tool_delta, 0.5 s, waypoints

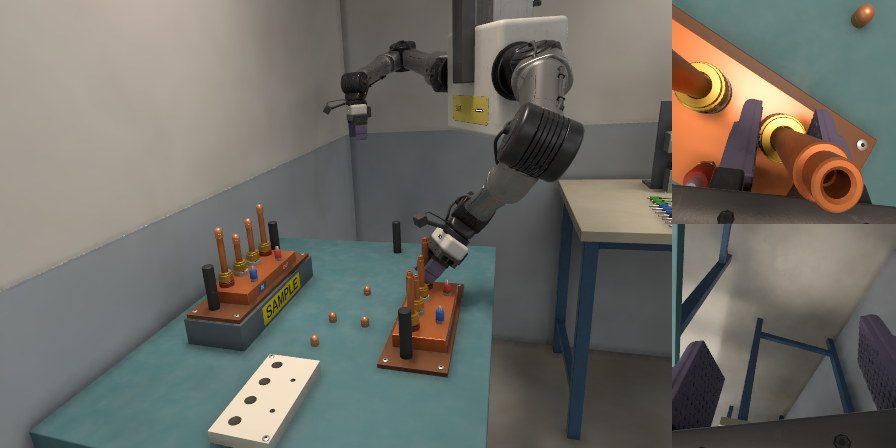R 61 196 1635, 0 100 0, -19 0 98, 94. L 172 443 985, -64 76 -5, -9 -1 100, 31. Base. Camera 519, -2 30 95, 100 8 0

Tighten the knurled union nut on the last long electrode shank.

R500502499500500500500 L499500499457500553510 B500500500
